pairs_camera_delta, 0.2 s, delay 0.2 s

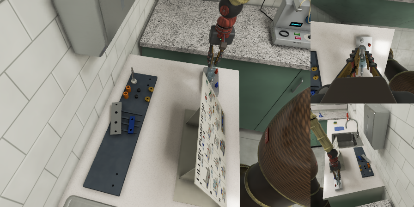R 272 -198 946, 2 53 85, 99 8 -7, 19. Base. Camera 779, -1 -59 -81

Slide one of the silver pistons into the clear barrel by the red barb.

position x=+0 y=-2 z=+0 rotation rx=-4.3 ry=-0.3 rz=+0.3 | base forward=+0 left=+0 turn_left=+0.0
